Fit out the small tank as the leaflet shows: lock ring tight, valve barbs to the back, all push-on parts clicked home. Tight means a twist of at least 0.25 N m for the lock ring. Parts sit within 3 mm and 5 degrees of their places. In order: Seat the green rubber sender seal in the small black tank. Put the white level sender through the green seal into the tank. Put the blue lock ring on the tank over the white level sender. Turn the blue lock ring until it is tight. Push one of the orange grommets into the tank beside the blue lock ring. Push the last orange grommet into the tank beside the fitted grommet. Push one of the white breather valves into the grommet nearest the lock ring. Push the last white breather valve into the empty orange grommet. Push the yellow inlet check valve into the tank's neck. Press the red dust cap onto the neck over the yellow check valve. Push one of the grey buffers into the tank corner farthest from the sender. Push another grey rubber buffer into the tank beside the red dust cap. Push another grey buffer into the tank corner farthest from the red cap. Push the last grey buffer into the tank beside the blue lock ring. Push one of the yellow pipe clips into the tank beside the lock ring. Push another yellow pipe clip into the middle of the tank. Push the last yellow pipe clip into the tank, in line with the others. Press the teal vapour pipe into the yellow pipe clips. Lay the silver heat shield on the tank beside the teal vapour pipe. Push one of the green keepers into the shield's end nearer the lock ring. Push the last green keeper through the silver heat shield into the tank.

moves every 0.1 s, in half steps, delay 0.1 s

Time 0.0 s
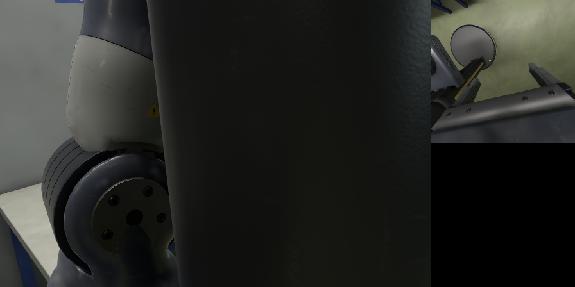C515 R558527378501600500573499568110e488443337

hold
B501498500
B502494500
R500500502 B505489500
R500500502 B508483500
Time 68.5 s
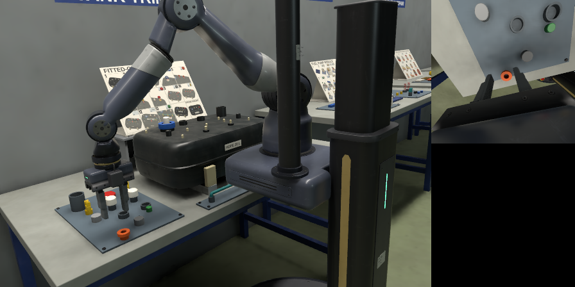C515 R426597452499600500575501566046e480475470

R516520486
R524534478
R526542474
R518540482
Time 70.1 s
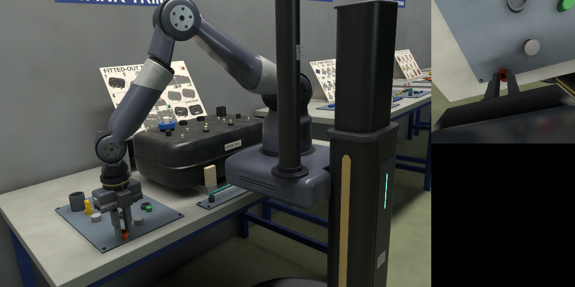C515 R431609447499600500575500566017e477481464

R500482502
R502460502
R504434506
R504416512
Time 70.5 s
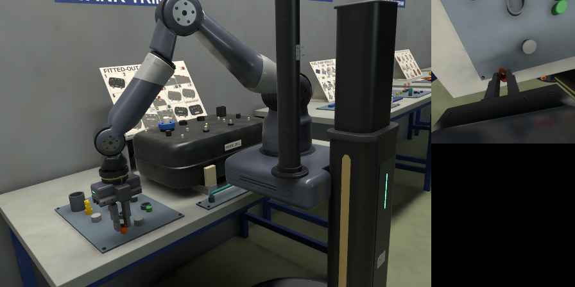C515 R431603447499600500575501566017e479478465

R506406528
R513406544
R517414558
R519422568
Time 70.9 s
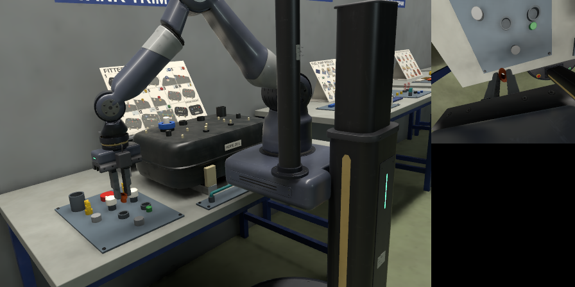C515 R432583454499600500575501566017e488466472

R521430578
R523436584
R523442588
R523448592
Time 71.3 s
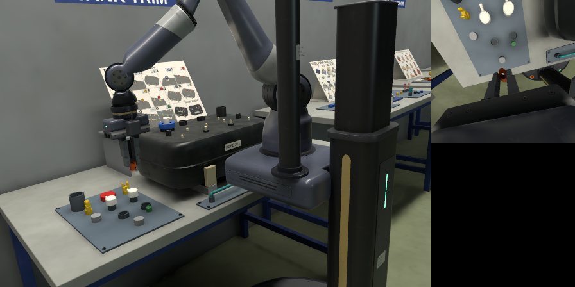C515 R436570469499600500575501566017e499455482

R525454594
R525458594
R525460596
R525462598
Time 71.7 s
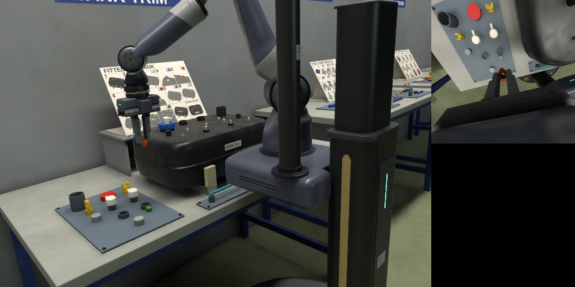C515 R442559492499600500575501566017e509449491

R527466600
R527468600
R527470600
R527470602
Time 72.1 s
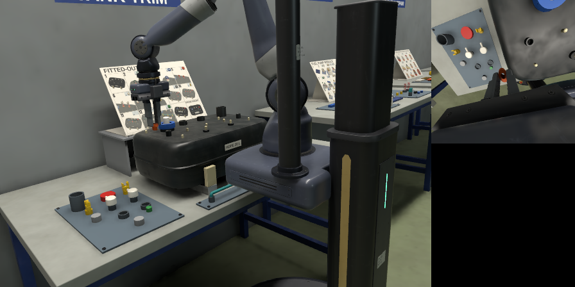C515 R448552513499600500575501566017e517446498

R527474604
R525476604
R525478600
R527478600
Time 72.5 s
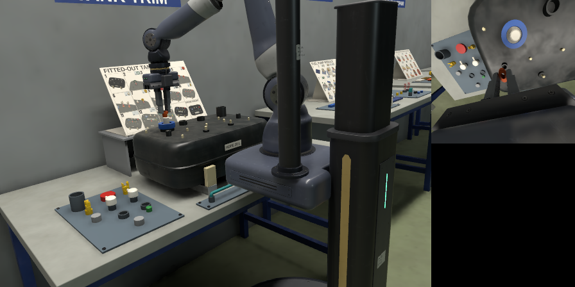C515 R454546535499600500575501566017e521445504

R527482604
R527488604
R527500602
R527514598
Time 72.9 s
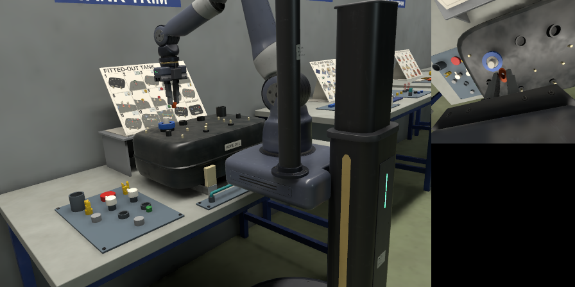C515 R460543557499600500575501566017e521446511

R523538584
R517556564
R508554532
R504540510
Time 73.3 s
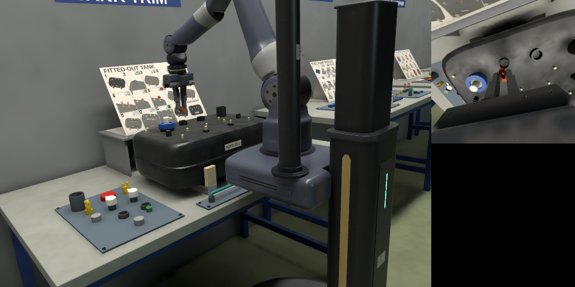C515 R464552574500600500575500566017e518451521

R502520500
R502506498
hold
hold
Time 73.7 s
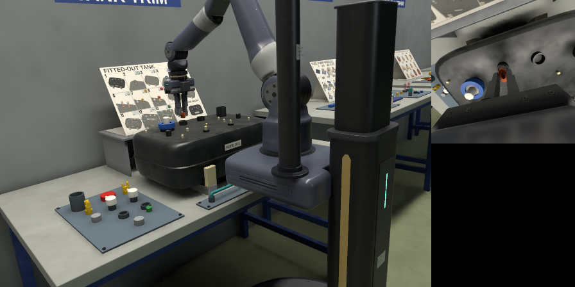C515 R465556574500600501575500566017e516452523

R500508500
R500516500
R502522498
R502520498
R502518500
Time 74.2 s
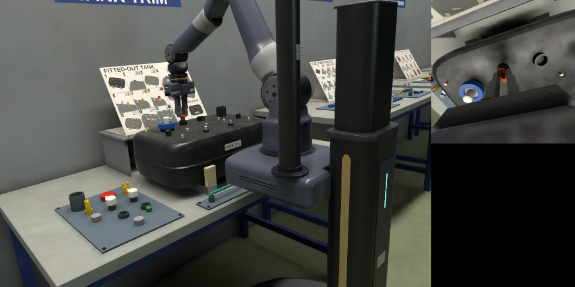C515 R464559574500600501575500566017e515453524

R502518500
R502510498
R502504498
hold
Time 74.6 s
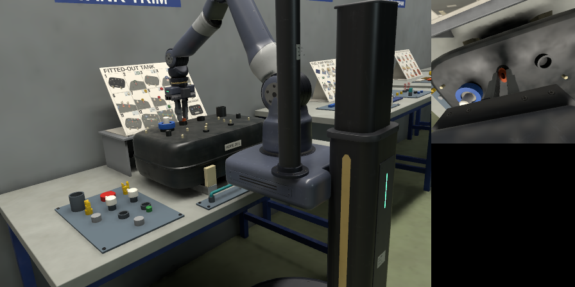C515 R464562574499600501575500566017e513454525

hold
R502504498500500500527
hold
hold
hold
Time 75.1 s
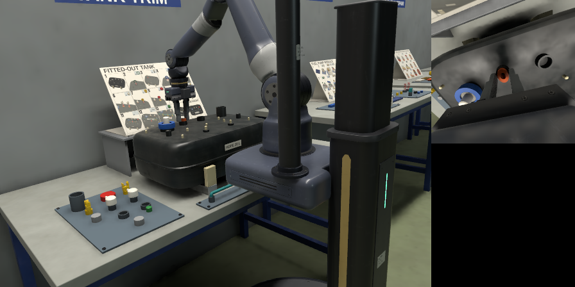C515 R465562574500600501575500566033e513454525

hold
hold
R502496500
R502494500
R502484500
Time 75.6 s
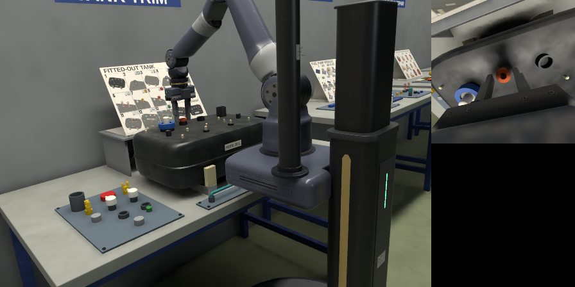C515 R464563574500600501575500566044e513454525

R502470500
R510452504
R522434512
R546432525500500500503
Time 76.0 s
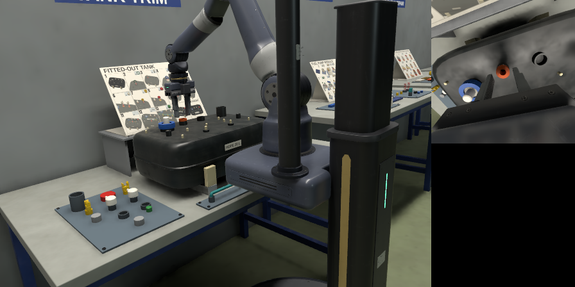C515 R465557574500600501575500566044e516452523

R571450537
R589474547
R595492549
R595502551
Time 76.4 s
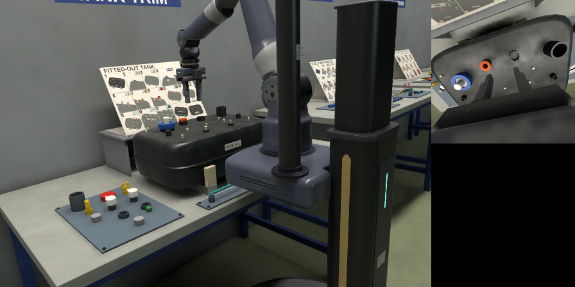C515 R476546580499600501575500566047e525448521

R595510551
R595516549
R595520549
R593520551
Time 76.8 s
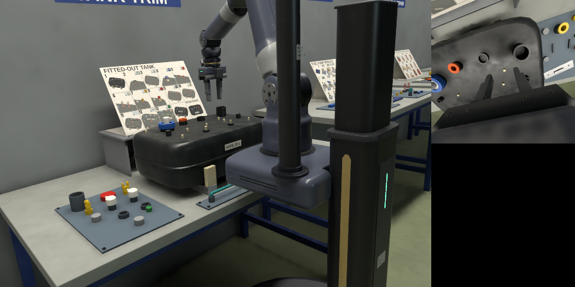C515 R499548592499600501575500566047e532448525

R593520551
R593522549
R593524549
R591526549
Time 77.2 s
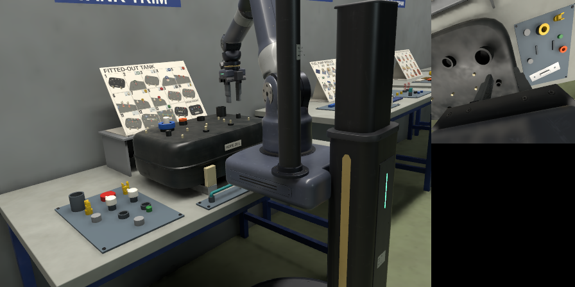C515 R519552603499600501575500566047e537450532

R591528549
R589532547
R589534545
R587536545
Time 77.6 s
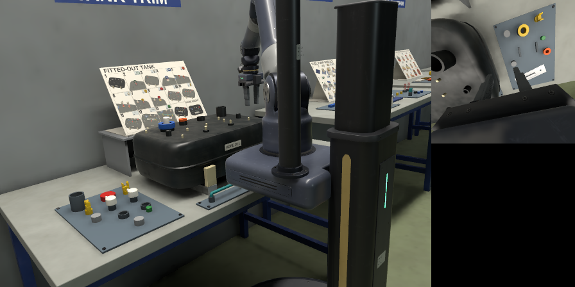C515 R537558612500600501575500566047e544455542

R587540545
R585546545
R583552545
R577556541
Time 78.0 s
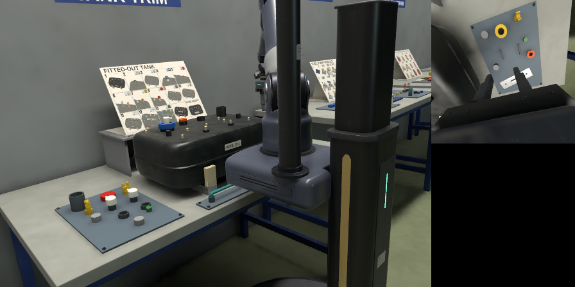C515 R559568623500600500575500566047e552463552

R573562537
R566572535
R556580531
R542586521
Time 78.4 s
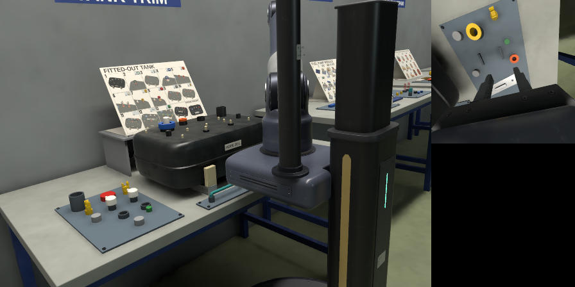C515 R575582632500600500575500566047e561476563

R528590514
R516576508
R506556502
R500534500
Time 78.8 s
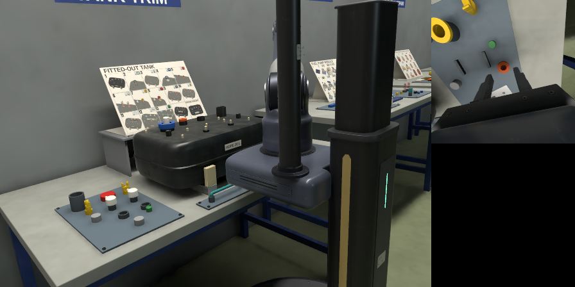C515 R582600636500600500575500566047e566489571

hold
hold
hold
hold
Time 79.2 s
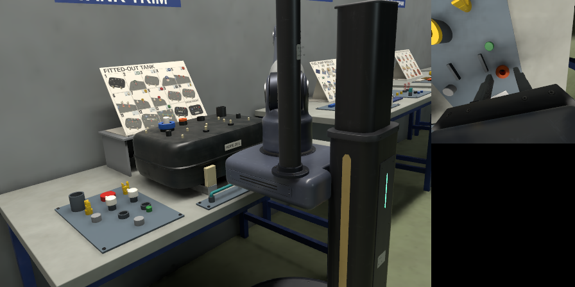C515 R582605636500600501575499566047e566492572

hold
hold
R498498496
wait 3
R498508500
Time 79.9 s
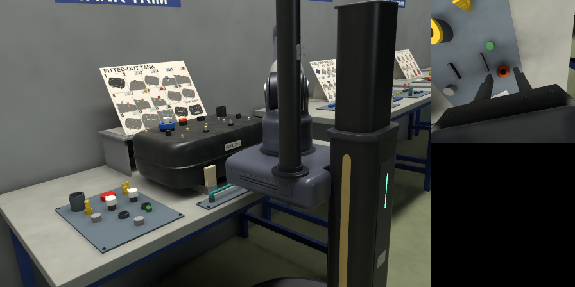C515 R582605636500600501575499566047e566492572

R498516500
R498520498
R500516498
R500508498
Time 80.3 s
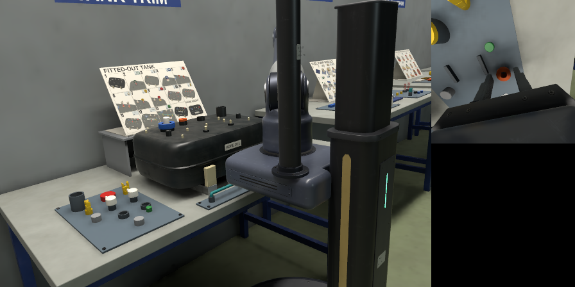C515 R581608636500600501575499566047e566494573

hold
R498498498500500498460
R498498498500500498460
R500498498500500500460
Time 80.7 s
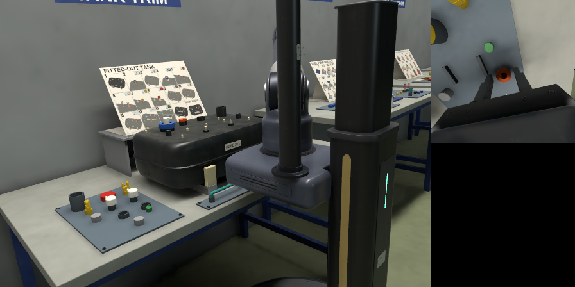C515 R581609636501600501575499566047e566494574

hold
hold
R498500500500500500460
R498500500500500500466
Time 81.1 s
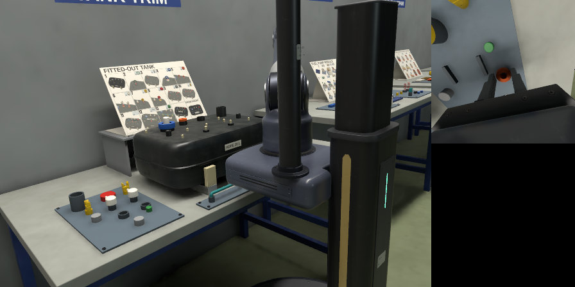C515 R581609636501600501575499566031e566494573

hold
R500500498
hold
hold
R500482498
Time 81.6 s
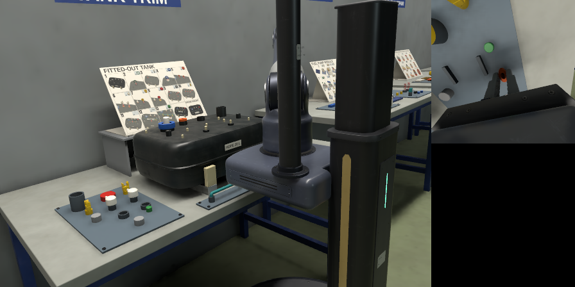C515 R581609636501600500575499566017e566495574

R498460498
R496430498
R490412494
R480400488
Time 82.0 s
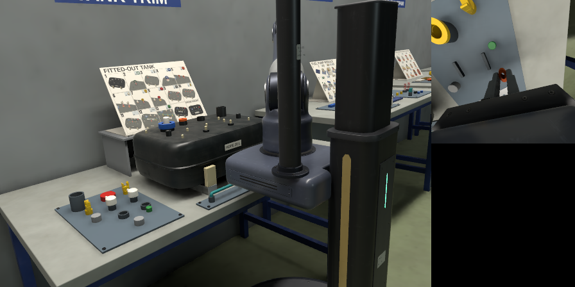C515 R581598636501600501575499566017e565489571

R468400482
R454402477
R444414471
R432422467
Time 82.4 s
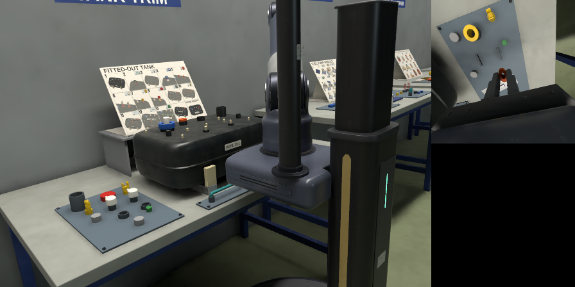C515 R572578632501600501575499566017e560475562

R425430463
R421440459
R415444459
R411450457
